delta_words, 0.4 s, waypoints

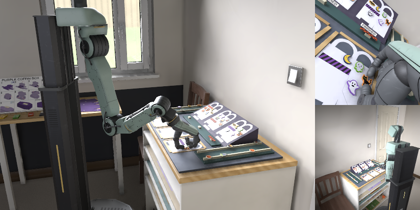R 127 609 1235, 1 100 0, 98 -1 17, 9, tips 22 35 129, 24 75 131, 8 53 83, -13 50 73. Base. Camera 619, -1 30 95, 100 2 0

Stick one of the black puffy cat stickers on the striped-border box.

R left 1 up 5 tipaway 0 close 3t500502499i500498499m500500506r500499505 B500500500
